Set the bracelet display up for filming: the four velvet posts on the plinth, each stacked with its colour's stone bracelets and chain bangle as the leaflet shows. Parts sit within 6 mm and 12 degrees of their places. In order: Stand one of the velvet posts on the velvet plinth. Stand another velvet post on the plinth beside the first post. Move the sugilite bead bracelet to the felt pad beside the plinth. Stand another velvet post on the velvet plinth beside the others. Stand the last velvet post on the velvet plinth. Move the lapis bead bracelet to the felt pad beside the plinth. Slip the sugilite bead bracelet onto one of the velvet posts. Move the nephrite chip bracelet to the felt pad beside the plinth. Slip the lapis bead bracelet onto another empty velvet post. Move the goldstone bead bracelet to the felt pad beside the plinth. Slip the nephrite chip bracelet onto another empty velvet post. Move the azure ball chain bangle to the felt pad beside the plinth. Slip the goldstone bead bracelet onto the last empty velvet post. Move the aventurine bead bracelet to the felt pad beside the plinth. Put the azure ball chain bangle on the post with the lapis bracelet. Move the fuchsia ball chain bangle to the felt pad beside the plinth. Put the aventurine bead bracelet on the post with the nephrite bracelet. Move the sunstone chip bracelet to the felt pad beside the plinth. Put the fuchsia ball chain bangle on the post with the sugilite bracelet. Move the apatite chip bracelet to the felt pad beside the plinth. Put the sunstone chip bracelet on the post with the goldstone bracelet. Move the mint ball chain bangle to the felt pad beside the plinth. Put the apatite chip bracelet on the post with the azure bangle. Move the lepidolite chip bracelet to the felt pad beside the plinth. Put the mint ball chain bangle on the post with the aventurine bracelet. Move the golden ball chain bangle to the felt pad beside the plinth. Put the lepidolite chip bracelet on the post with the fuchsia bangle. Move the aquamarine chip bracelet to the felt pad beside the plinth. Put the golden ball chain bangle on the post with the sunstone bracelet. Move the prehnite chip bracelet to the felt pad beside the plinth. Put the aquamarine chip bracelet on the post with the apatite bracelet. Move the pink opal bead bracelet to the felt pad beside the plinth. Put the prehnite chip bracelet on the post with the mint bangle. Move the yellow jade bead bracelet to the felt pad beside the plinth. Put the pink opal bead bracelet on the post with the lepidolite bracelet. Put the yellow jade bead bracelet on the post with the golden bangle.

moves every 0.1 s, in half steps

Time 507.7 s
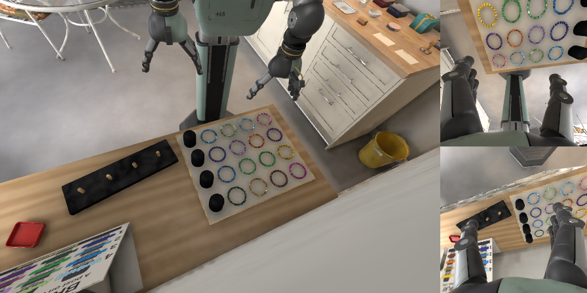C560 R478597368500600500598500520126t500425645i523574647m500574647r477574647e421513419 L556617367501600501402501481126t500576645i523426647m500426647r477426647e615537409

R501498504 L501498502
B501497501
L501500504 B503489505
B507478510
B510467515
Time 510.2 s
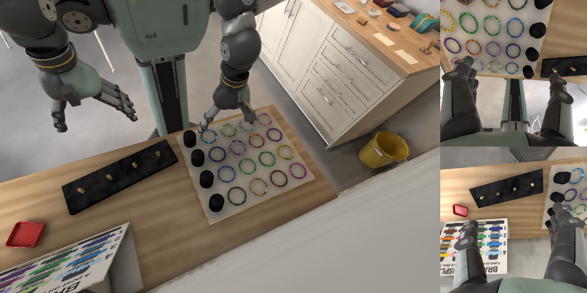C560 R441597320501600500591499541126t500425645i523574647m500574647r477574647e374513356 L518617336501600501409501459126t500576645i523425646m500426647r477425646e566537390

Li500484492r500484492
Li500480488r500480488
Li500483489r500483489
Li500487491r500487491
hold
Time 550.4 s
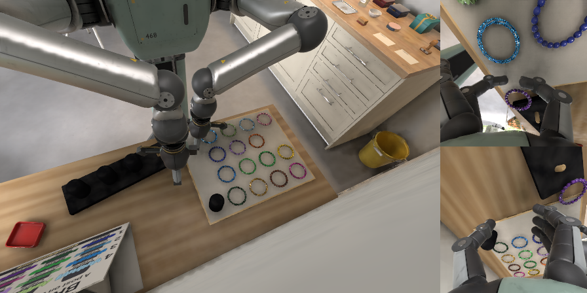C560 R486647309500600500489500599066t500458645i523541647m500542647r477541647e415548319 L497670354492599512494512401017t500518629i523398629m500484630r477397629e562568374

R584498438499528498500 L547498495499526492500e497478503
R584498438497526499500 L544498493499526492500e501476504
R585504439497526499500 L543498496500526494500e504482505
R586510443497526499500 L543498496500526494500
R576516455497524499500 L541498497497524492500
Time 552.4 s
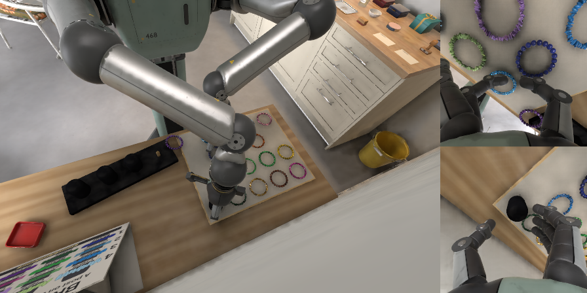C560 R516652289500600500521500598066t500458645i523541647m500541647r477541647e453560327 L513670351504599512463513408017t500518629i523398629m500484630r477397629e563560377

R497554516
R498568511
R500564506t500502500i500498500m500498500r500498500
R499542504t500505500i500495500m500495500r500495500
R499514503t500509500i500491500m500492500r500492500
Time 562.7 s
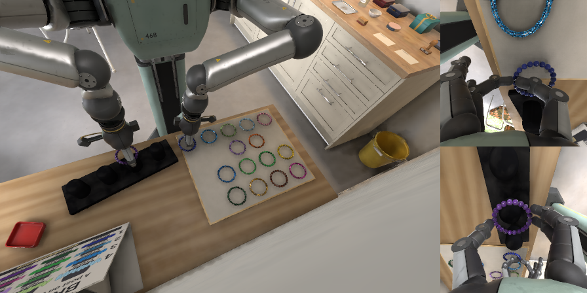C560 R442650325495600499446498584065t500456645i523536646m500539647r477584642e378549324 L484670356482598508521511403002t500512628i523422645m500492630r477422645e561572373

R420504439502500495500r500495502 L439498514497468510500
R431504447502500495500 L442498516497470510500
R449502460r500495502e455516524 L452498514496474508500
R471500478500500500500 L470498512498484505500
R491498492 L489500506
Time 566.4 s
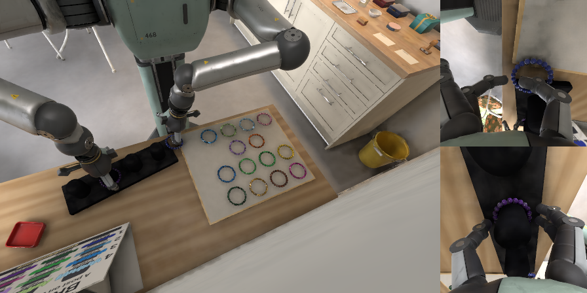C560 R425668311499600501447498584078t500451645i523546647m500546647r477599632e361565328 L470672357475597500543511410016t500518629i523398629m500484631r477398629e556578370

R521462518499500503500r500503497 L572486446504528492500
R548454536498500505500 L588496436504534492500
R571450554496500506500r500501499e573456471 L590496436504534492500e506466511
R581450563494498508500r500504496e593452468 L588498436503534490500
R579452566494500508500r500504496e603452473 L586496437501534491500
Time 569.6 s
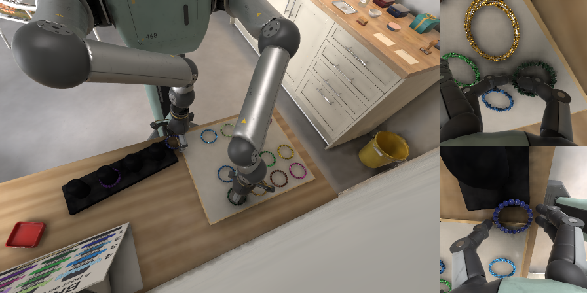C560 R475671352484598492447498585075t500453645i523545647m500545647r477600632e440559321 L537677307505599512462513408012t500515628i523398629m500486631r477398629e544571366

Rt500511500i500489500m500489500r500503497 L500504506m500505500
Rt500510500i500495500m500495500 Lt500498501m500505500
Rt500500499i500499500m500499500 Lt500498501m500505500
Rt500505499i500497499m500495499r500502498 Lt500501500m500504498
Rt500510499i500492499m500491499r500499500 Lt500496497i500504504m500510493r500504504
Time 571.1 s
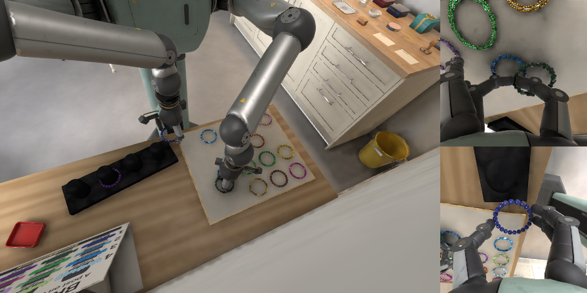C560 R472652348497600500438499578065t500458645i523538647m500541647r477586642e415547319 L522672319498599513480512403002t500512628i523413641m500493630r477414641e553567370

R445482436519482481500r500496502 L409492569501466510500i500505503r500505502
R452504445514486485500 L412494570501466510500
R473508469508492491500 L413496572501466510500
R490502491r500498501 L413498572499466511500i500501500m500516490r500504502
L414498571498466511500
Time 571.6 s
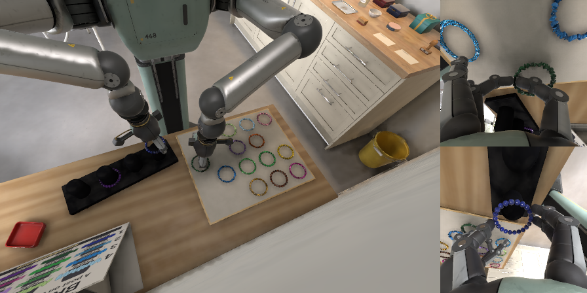C560 R462651336509599511430499571065t500458645i523538647m500541647r477582644e387552320 L497670338486599510510511401002t500512628i523418644m500493630r477419644e561572373

L415498573499466509500
L413500572499468509500i500502501
L410500571497468510500
L421500561496470508500
L438498548498476507500
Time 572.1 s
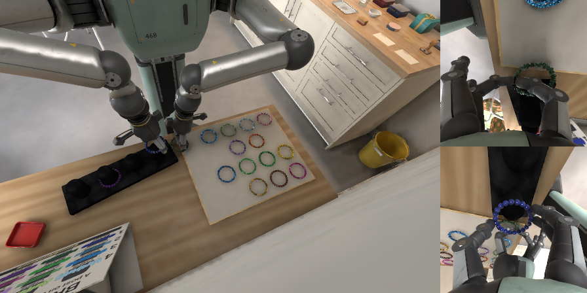C560 R462651336509599511430499571065t500458645i523538647m500541647r477581644e387552320 L474670356477597501539510408002t500512628i523420645m500493630r477422645e559581372

R501498502 L464498531
L488498515501496502500
hold
hold
L501500502
hold
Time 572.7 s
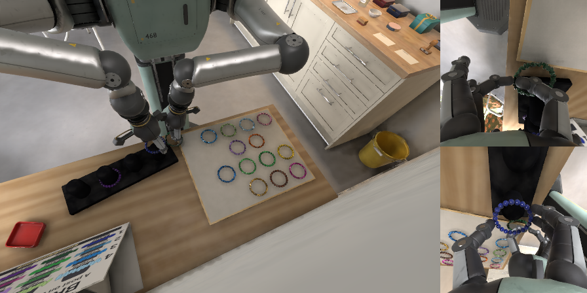C560 R462651336509599511430499571065t500458645i523538647m500541647r477581644e387552320 L469670359475597500544511411002t500512628i523421645m500493630r477422645e557583371

hold
hold
hold
R503498503 L503498501t500488491i500501500m500516491
hold
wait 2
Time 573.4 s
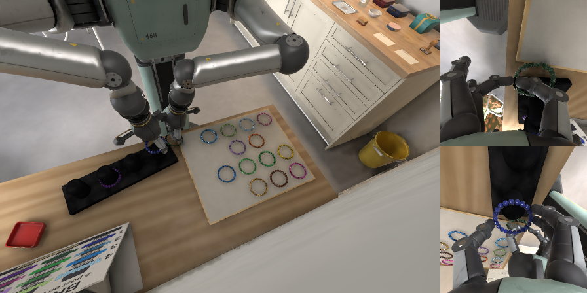C560 R462651336509599511430499571065t500458645i523538647m500541647r477581644e388552320 L469670359475597500544511411002t500512628i523422645m500493630r477422645e557583371

R499514504499500503500 L500520500
R498528505498500505500 L497538497t500490493i500501500m500512493
R499534503498500505500e527512491 L497530499t500497498i500501500m500504498
R501532502497500503500e523510492 L500510500t500501500i500499500m500501500
R501534504 Li500499500m500500499
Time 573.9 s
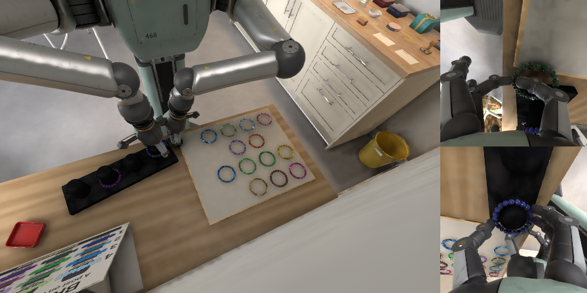C560 R462658336506599509430498571065t500458645i523538647m500541647r477581644e392554318 L469676359475597500544511411003t500513628i523422645m500492631r477422645e556587371

R499538504 Lt500502500m500500499
R499542503 Lm500499499
R501542502t500511499i500492499m500491499r500499500 Lt500504500m500497500
R501528502t500504500i500497500m500497500 Lt500507500i500492496m500493500r500492496
R501510504t500499500i500501500m500501500r500501500 Lt500504500i500486492m500493500r500486492
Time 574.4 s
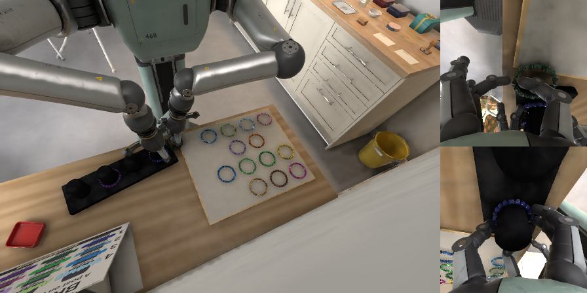C560 R462668336506599509430498571066t500457645i523538647m500541647r477579644e395561316 L469676359475597500544511411014t500518628i523417643m500487630r477418643e556587371

Rr500501500 Lt500501500i500482489m500496500r500486492
Rt500499500i500501500m500501500 Li500487491r500487491
Ri500501500m500501500 Lt500499501i500490492r500488491
Rt500497500i500503500m500503500 Li500494495r500491493
Rt500494500i500509500m500505500r500507496
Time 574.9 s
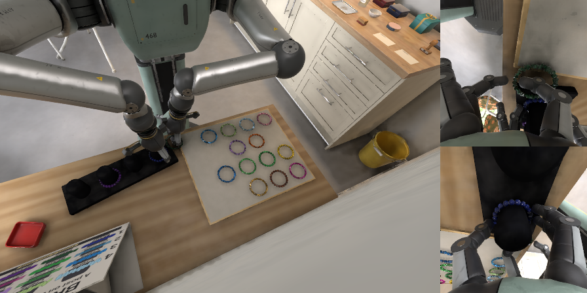C560 R462668337506599509430498571072t500454645i523540647m500544647r477581644e395561316 L469676359475597500544511411016t500518629i523399630m500484630r477399631e556587371

Ri500510500r500512493 Li500498498r500497498
Rt500498500i500509500m500502500r500516489
Ri500503500r500514490 L503496501
Ri500499500r500510492 L509478501e507476502
Rr500506495 L522462497499504498500r500499499e515464506
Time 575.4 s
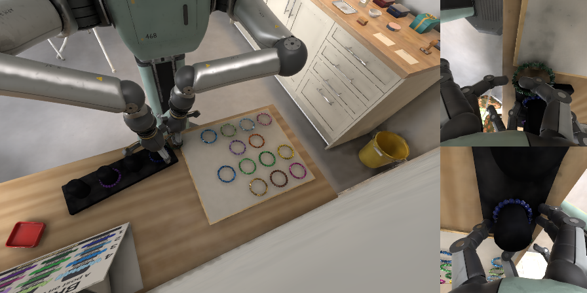C560 R462668337506599509430498571078t500451645i523549647m500547647r477600631e395561316 L469674358475597500544511411016t500518629i523398629m500484630r477398630e557585371

Ri500498500 L558468484501514496500
Rr500503497 L591488475502522495500
L610496469502526495500
R503496501 L612498468502526495500
R501488504498500501500 L610498469502526493500
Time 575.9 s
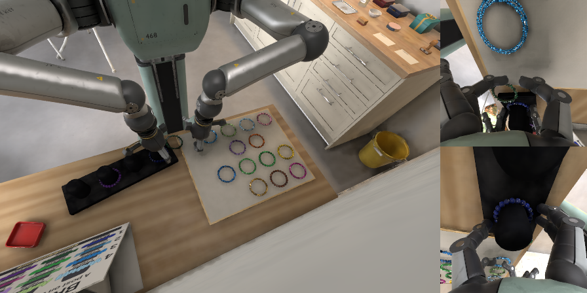C560 R462668337506599509430498571077t500451645i523548647m500547647r477600631e395561316 L496670350480598507524511404016t500518629i523398629m500484630r477399630e569577379

R502480506r500504497 L606498470502526493500
R506482511498502501500 L606496470501526491500
R511486513497504503500r500502498 L608496470501526491500e517468518
R517490520494506506500e548484498 L610498469501526491500
R523492524491508510500 L608498470499526492500
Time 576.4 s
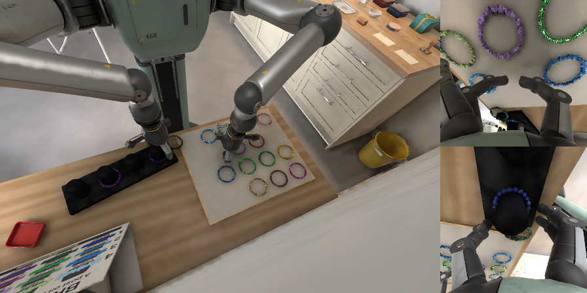C560 R465664340502600505433498574077t500451645i523548647m500547647r477603629e400558316 L525670341489599512500512401016t500518629i523398629m500484630r477399630e576570385

R527494529489510512500 L609498472499526492500
R527496531489512512500 L607498472499526492500
R524496528489512512500 L606496470499526492500
R522496526489510512500 L606496470499526492500
R522496526491510510500 L604498471497526492500
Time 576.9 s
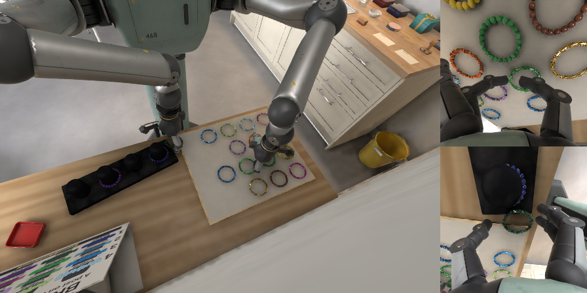C560 R471664347491599495441498581077t500451645i523548647m500547647r477603629e423555317 L555670333498599513477513404016t500518629i523398629m500484630r477399630e577566387

R521496525492510509500 L602496472497526492500
R520496523493508511500e567490522 L591496475497522492500
R518496521492508509500e562480526 L571498480497518492500
R511496513496504506500e541480522 L540498488
R503498508e517484513 L513498495
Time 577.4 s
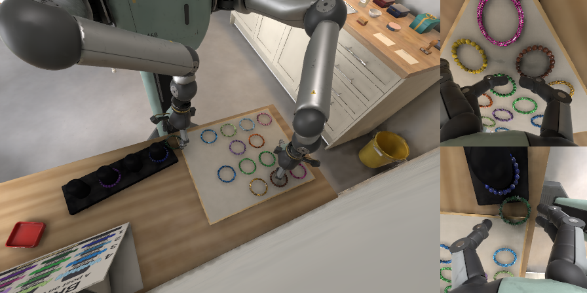C560 R476663352483598491446498584077t500451645i523548647m500547647r477603629e439551323 L575670327505599512463513408016t500518629i523398629m500484630r477399630e575565385

hold
L496498501
hold
hold
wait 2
L496496501
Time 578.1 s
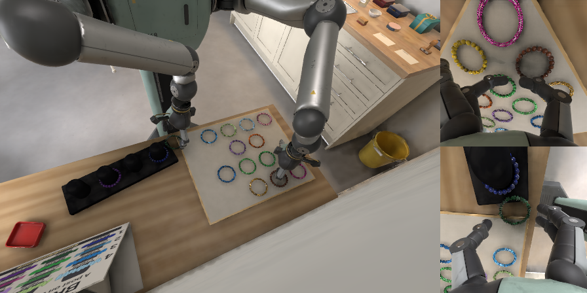C560 R476663352483598491446498584077t500451645i523548647m500547647r477603629e439550324 L575670327505599512463513408016t500518629i523398629m500484630r477399630e575565385

R496500501 L494496502
hold
hold
R498498501 L498498501
hold
R496506501 L502506499
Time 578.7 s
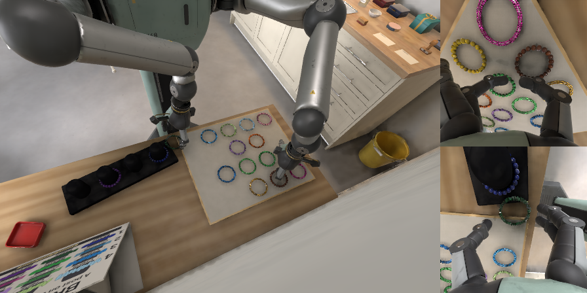C560 R476663352483598491446498584077t500451645i523548647m500547647r477603629e439550324 L574670327505599512463513408016t500518629i523398629m500484630r477399630e575565385

R492518503499500498500 L512516498
R491530505 L518528496
R493536504 L515538495
R496530501t500503500i500497500m500497500 L509532497500502500500t500496500m500503501
R496516501t500507500i500493500m500493500 L503516501t500495500m500505501
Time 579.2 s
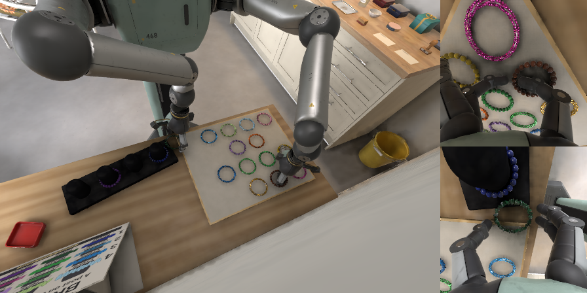C560 R475671352484598491446499584075t500452645i523546647m500545647r477603629e441556322 L578677325505599512462513408012t500515628i523398629m500485631r477399630e574570383

Rt500510500i500490500m500490500 L499504504m500505500
R497500503t500510500i500489500m500490500 Lt500497501m500506500
Rt500498500i500495500m500501500 Lt500498501m500506500
Rt500501500i500500499m500499500 Lt500502500m500501499
Rt500506499i500497499m500495499r500497502 Lt500498498i500502502m500508494r500501500
Rt500513499i500493499m500491499r500494505 Lt500493495i500505504m500514489r500503503
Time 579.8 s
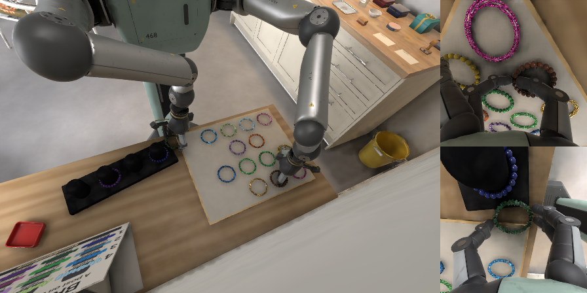C560 R474671352484598491446499584068t500456645i523539646m500542647r477602630e441556322 L578678325505599511462512408005t500513628i523398629m500491630r477399631e574570383

Rt500515498i500490499m500489499r500494505 L499502503t500490494i500506505m500517488r500506505
Rr500494505 Lt500492496i500506505m500513492r500505504
Rt500515498i500490499m500488499r500494505 Lt500491496i500506505m500515492r500505504
Rr500493505 L495490504i500507505m500515491r500504503
Rr500493504 L487472506500498500500t500490495m500517490r500504502
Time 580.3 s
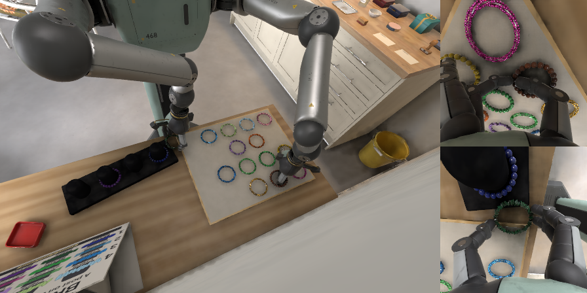C560 R474671352484598491446499584065t500458645i523538646m500541647r477593637e441556322 L578677325505599512462513408003t500512628i523406636m500492630r477407637e574570383

Rr500493504 L464460512501492502500t500489494i500507504m500518489r500503502
Rr500493504 L432464523501484504500t500488493i500507504m500518488r500503502
R499492503r500493504 L405476532502478506500i500507504r500506503
R501480504r500493504 L397488533502476506500i500507504r500504503e503498503
R501466502502500499500 L396494531503476508500i500507504r500504502e499504498
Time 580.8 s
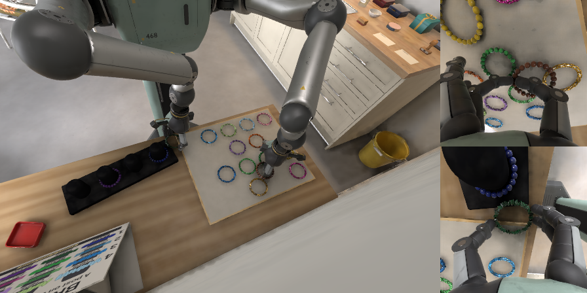C560 R475670352484598491446499584065t500458645i523538646m500541647r477583643e441555323 L562670330501599513474512404002t500512628i523415642m500492630r477414641e577566387

R500456500501500497500 L395498532501476508500e499508498
R494448496501502497500 L397498533500476506500i500504502r500501500
R487438492502502495500 L397498533500478506500r500502501
R478436484504500494500 L395498534501478508500r500503501
R466446476504500494500e420462495 L397500533501476508500
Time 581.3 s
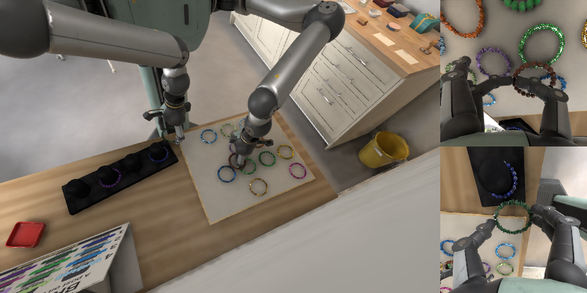C560 R473655350487599493446499584065t500458645i523538646m500541647r477579645e429545322 L532670340491599512497512401002t500512628i523422645m500492630r477418643e577569386

R459460465504500494500 L395500534501476508500r500503501
R455476460504500494500 L397500533500476506500r500503501
R450490458504500494500 L399500532498476507500
R447498455504500494500 L399498532498478507500
R444500454504500494500 L397498533498478507500
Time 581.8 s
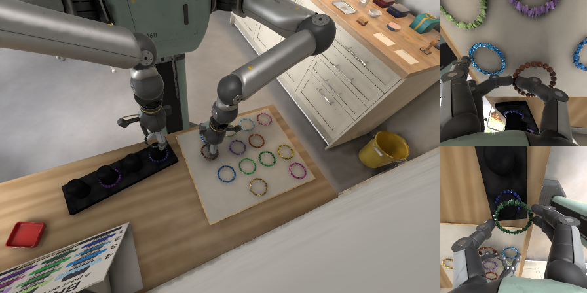C560 R460649339493600498446499584065t500458645i523538646m500541647r477579645e403543321 L504670349483598508518511402002t500512628i523422645m500492630r477422645e573575382

R444502454502500495500e411512505 L397500533498476507500
R447504457503500497500e425512509 L400500534498476507500e460520469
R455504460503500497500e436516509 L400498534498476507500e455518467
R461504467503500497500 L409500531498478507500e453518467
R467504471501500497500 L420500527498482505500e455520473
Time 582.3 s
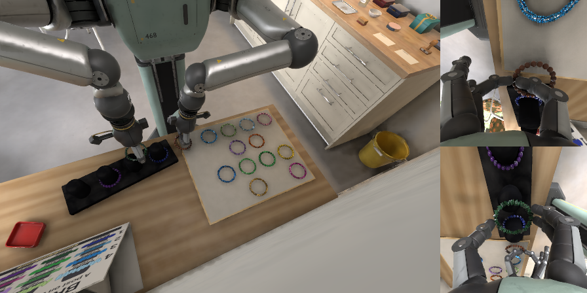C560 R447651327498600501446498584065t500458645i523538646m500541647r477579645e382547323 L476670357477597502539511408002t500512628i523422645m500492630r477422645e561580373

R476502481501502497500 L446498521499488503500e468514481
R489500491 L475498513
R496500499498500501500
L503496501499500503500
hold
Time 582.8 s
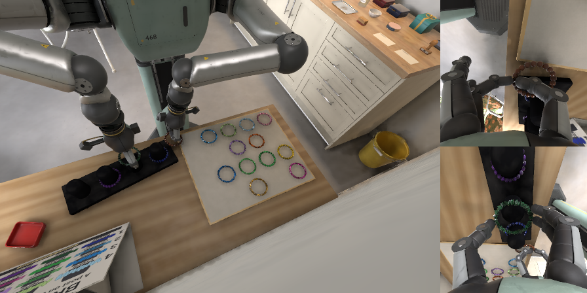C560 R443651324499600501446499584065t500458645i523538646m500541647r477579645e377549325 L469670359475597500544511411002t500512628i523422645m500492630r477422645e557582371

hold
hold
L499498503
hold
R503496503
